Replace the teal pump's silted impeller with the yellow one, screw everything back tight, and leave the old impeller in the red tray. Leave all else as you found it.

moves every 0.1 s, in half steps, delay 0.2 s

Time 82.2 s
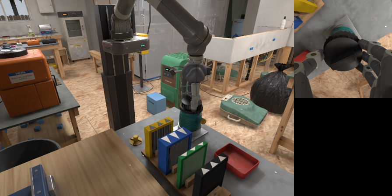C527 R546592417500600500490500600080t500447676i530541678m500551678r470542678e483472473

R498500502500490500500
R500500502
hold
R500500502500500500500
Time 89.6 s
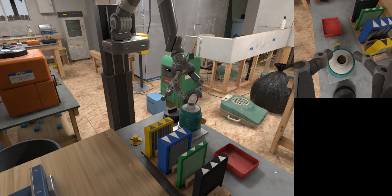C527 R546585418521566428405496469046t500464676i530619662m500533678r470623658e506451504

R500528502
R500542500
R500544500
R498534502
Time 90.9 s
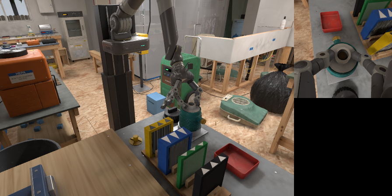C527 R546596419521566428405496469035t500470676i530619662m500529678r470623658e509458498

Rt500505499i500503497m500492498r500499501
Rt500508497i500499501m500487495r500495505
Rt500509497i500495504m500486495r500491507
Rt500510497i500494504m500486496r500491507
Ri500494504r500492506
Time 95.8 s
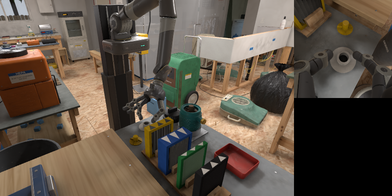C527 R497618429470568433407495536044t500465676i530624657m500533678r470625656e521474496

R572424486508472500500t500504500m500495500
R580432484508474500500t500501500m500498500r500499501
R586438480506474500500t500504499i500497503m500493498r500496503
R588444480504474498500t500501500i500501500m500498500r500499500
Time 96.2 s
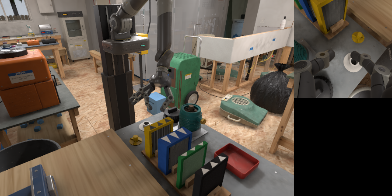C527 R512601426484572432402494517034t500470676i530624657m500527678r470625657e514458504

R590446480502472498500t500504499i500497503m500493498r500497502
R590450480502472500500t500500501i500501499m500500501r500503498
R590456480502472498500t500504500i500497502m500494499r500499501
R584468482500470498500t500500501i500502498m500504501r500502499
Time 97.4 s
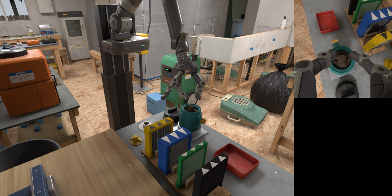C527 R546586418512574433403495478030t500472676i530624657m500526678r470623659e510451507

R498524502
R498538502500498500500
R500546500
R500542500
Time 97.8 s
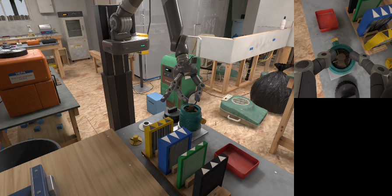C527 R546591419512574433403495477030t500472676i530624657m500526678r470623659e511454504

R500528500
R500512502
hold
hold
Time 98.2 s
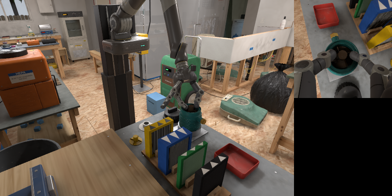C527 R546598419512573433403495477030t500472676i530624657m500526678r470623659e512459500

Rt500504500m500497500r500502498
Rt500511500m500489500
Rt500507498i500498502m500490497r500501499
Rt500517493i500493506m500476490r500498501
Rt500525488m500464481r500495504
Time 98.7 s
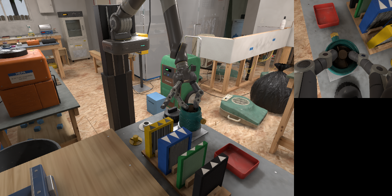C527 R546598419512574433403495477018t500478676i530624657m500519678r470622660e512459500

R500500500t500528487i500492506m500462479r500493506
Ri500492506r500494505
Ri500492506m500462480r500495503
Rt500526488i500492505r500495503
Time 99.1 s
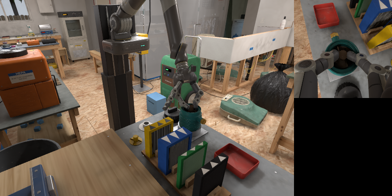C527 R546598418512574433403495477014t500480675i530616664m500518676r470614666e512459500

Ri500492505
Ri500492505m500462479r500501499
Ri500492505
Ri500492505
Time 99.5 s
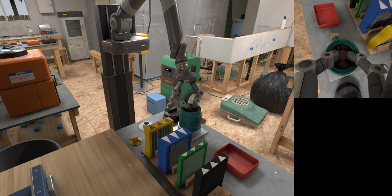C527 R546598418512574433403495477014t500480675i530606670m500518676r470603673e512459500

hold
R496498500
hold
hold
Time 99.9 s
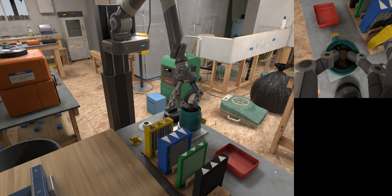C527 R546598418512574433403495477014t500480675i530598675m500518676r470602674e512459500

R496490502
R498480502
R498472500
R500464500
R502460496
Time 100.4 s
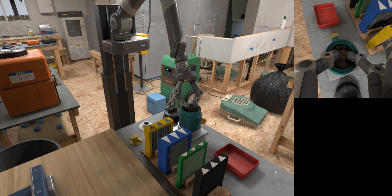C527 R546596419512574434403495477014t500480675i530598675m500517676r470602674e511457501

R508466490502498498500
R527478465508494488500
R545488439514490480500
R556498421517488478500
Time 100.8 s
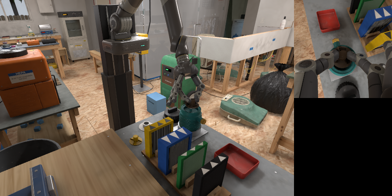C527 R549589415516574435403499475014t500480675i530598675m500518676r470602674e508453502

R562508417512490480500
R566514418508494488500
R566518420504496494500
R564522427498498500500
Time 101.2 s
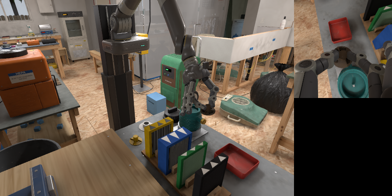C527 R561590397530577444406514470014t500480675i530598675m500518676r470602674e505462491

R556526431494502508500
R551534437490504512500e595608530
R547542443488504514500e574618520
R533554443488506514500e560630517
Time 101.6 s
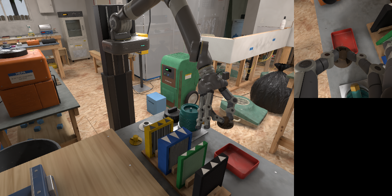C527 R574596382526577442405509470014t500480675i530598675m500518676r470602674e524482494

R521570450488504512500e542636507
R511580462488502512500e520628496
R501568476492502508500e504592496
R496544488494502504500e500554498
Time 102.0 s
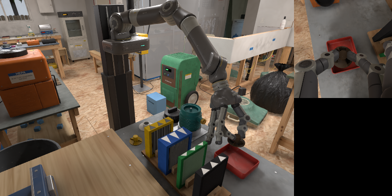C527 R578610371516575436404497472014t500480675i530598675m500518676r470602674e532510495

R496520498e502526500
R498510502
hold
hold
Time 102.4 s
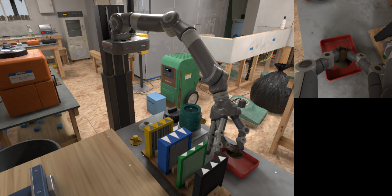C527 R578616369515574434404495473014t500480675i530598675m500518676r470602674e533518495

hold
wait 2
R500500498
hold
hold
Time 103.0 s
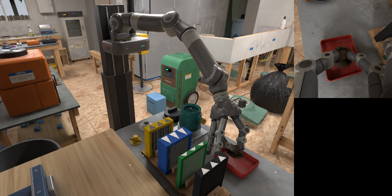C527 R578616369515574434404495473014t500480675i530598675m500518676r470602674e533518495

hold
R500512504
R500526506500500498500
R502538504
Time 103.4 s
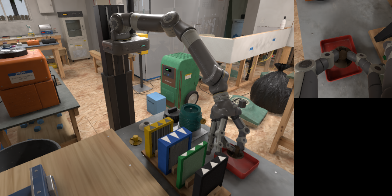C527 R578617369515574434404495473014t500480675i530598675m500518676r470602674e533519495

R500540502
R498534502
R500522500t500520491m500471486r500505497
R500510500t500507497m500489496r500502499
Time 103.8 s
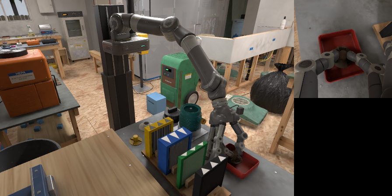C527 R578625370515573434404495473014t500480675i530598675m500518676r470602674e532525494

Rt500499500m500501500r500501500
Rt500498500m500502500r500499501
Rt500497500m500503500
Rt500497500m500502500
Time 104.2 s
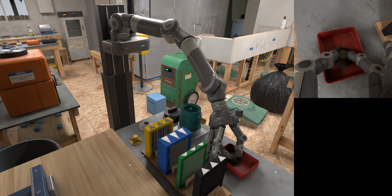C527 R578626370515573434404496473018t500478675i530598675m500520677r470603673e531527494

Rt500497500i500505497m500502500r500504498
Ri500509495m500502500r500509495
R500500500t500497501i500515491m500503501r500512492
Ri500516490r500515489
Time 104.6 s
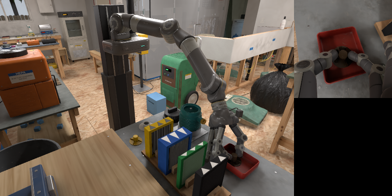C527 R578626370515573434404496473024t500475675i530602673m500522677r470605672e531527494

Ri500513490m500502501r500510492
Ri500510492
Rt500499500i500508493m500501500r500505496
R500498500i500506495
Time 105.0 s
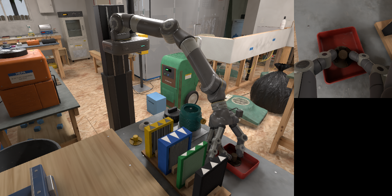C527 R578626370515573434404496473028t500473676i530618663m500524678r470614666e531527494

R500484500i500504497r500507495
R500468500r500505496
R500452500502504500500i500501499r500505495
R498440500504508500500t500498500m500502500r500506495
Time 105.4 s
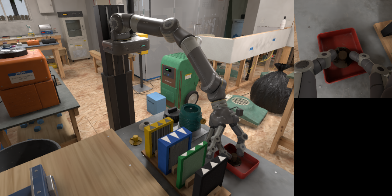C527 R578623370515573434404496473029t500473676i530625657m500525678r470619662e532523494

R496418502506514500500
R490402504508522502500t500498500m500502500
R474398507508526502500
R458406513508530502500
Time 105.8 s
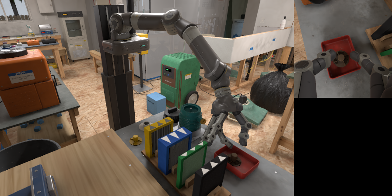C527 R577606370508576435401497483032t500471676i530624657m500527678r470623659e535513498

R433420520506532502500
R417440526504532504500
R405462530504530504500
R399480532504528504500
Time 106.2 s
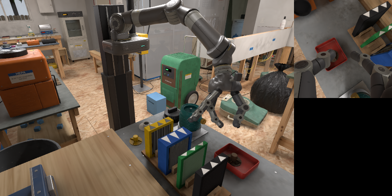C527 R563588375494579439400496506033t500471676i530625657m500527678r470624658e538501506

R395494532502526504500
R395500534500524504500
R395502534500524504500
R395504534500524504500
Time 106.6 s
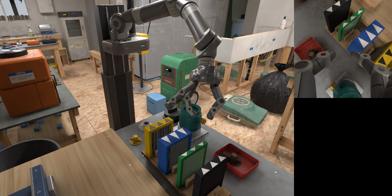C527 R541586382481579442403495524033t500471676i530625657m500527678r470624658e540493513

R395504534500524504500
R395504534498524504500
R395504534496526506500
R397508532496526506500
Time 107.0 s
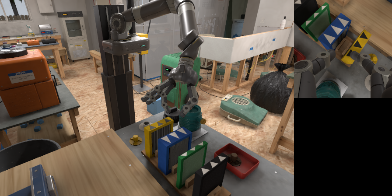C527 R518587390470578446409493541033t500471676i530625657m500527678r470624658e541490517

R401520532496526506500
R403532530494528506500
R415554528492528506500
R429572522492528508500
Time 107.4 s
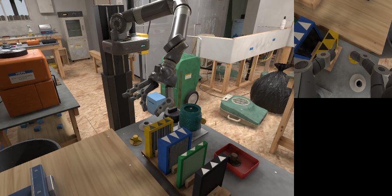C527 R495591398457575450419492559033t500471676i530625657m500527678r470624658e544495519

R450588517492528508500
R470592511490524506500
R486574506492516506500
R496546502496510504500
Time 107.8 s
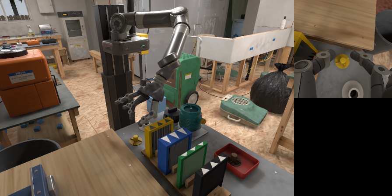C527 R484609402444569455433494574033t500471676i530625657m500527678r470624658e547519519

R500522500
hold
hold
hold
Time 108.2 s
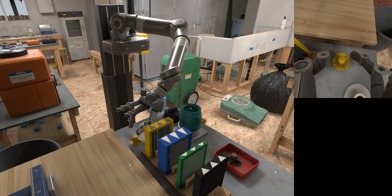C527 R483615402440567457437494577033t500471676i530625657m500527678r470624658e546528519

hold
R500512500
R500524502498500500500
R500538502
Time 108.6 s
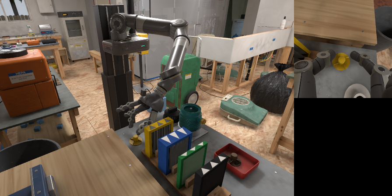C527 R483616402440568457437494577033t500471676i530625657m500527678r470624658e546528519

R500546502
R500542500
R500530500
R500514500500498498500
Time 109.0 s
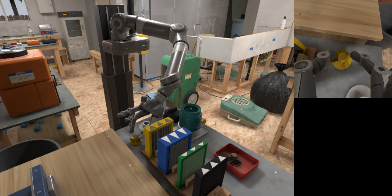C527 R483625402440567456437495577033t500471676i530625657m500527678r470624658e545535519

hold
hold
Rt500504500m500496500
Rt500511500m500489500
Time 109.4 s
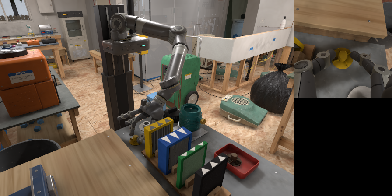C527 R483627402441568456436495577033t500471676i530625657m500527678r470624658e545536519

Rt500507498i500498502m500490497r500499500
Rt500503500i500501500m500498500r500501499
Rt500501500m500499500
Rt500512496i500497502m500484495r500502498
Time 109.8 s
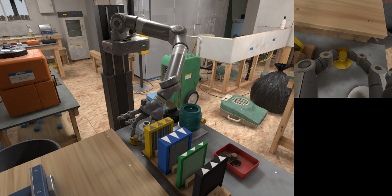C527 R483627402441568456436495577019t500477675i530624657m500520677r470621661e545535519

Rt500522491i500494505m500468485r500498502
Rt500528487i500491507m500461478r500493505
Ri500493506m500462479r500492506
Ri500495504r500492506
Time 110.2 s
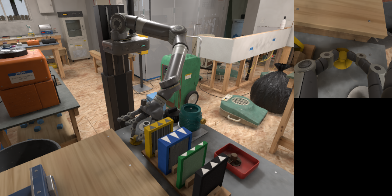C527 R483627402441568456436495577015t500480675i530616665m500517677r470618663e545535519

Ri500497502r500492505
Ri500497502r500492505
Rr500493505
R500498500i500498501r500492505
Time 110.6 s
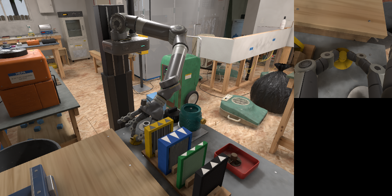C527 R483627402441568456436495577014t500480675i530609669m500518677r470608670e545535519

R500486500
R502468502502498500500i500497502r500500499
R512448504504486496500i500496502r500501499
R524432509508476494500r500499500
